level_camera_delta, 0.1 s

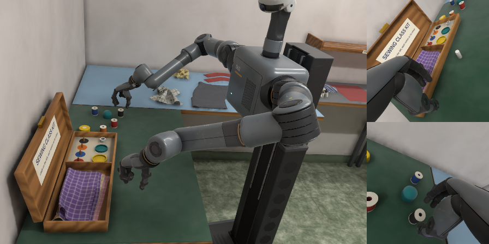R -227 754 1480, 0 100 0, -92 0 39, 45, tips 17 16 123, 26 77 125, 6 78 125, -13 40 67. L -75 687 813, -1 100 -1, 84 0 -54, 40, tips 17 -19 124, 26 -75 125, 6 -75 125, -13 -40 67. Camera 1625, 6 48 87, 99 -12 0

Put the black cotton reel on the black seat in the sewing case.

R498509501500501500501t500500500i500500501m500501500r500500500 L500500500t500500500i500500500m500500500r500500501
